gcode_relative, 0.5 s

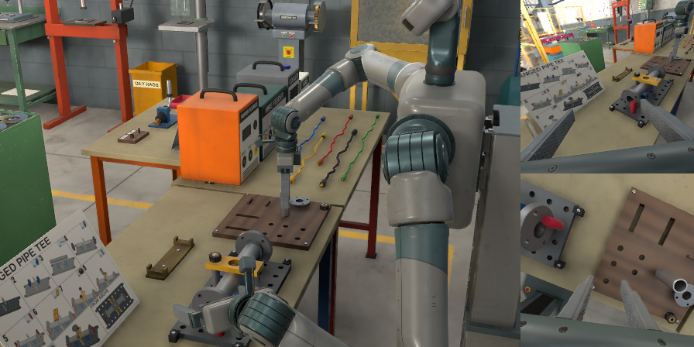R 492 -335 133, 0 1 -100, 24 -97 -1, 52. L 428 424 262, 65 -65 -41, -71 -71 0, 128. Base. Camera -8 1430 986, 29 -88 -38, -95 -31 -1

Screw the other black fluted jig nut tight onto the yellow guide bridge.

T1 G91 G1 X-24.1 Y-88.1 Z-10.9 A-0.1 B0.0 C20.8 S51.8
